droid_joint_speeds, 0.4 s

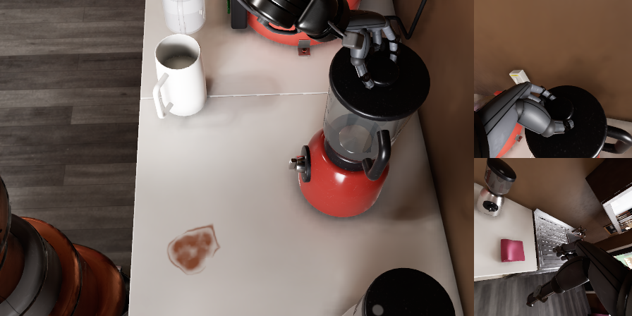R joints -57 39 -34 111 -49 18 72, 487 26 426, 0 0 -100, 100 0 0, 81, tips 13 -10 103, 18 89 104, 3 90 105, -11 90 102. L joints 78 61 76 75 59 -55 -71, 525 643 377, 52 -1 -86, -4 -100 -1, 30, tips 18 -11 104, 16 -69 105, 5 -38 53, -8 -36 47. Torso joints 429. Camera 700 150 1014, -32 34 -89, 73 68 0

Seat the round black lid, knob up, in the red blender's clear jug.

[-0.03, -0.03, -0.04, 0.05, -0.02, -0.03, 0.03, 0.00, 0.000, 0.000, 0.000, 0.000, 0.000, 0.000, 0.000, 0.000, 0.000, 0.000, 0.000, 0.000, 0.03, -0.14, 0.05, 0.06, 0.12, -0.06, -0.03, 0.27, -0.006, 0.066, -0.005, -0.003, -0.060, -0.006, 0.000, 0.003, 0.015, 0.000, 0.003, 0.010, 0.001]
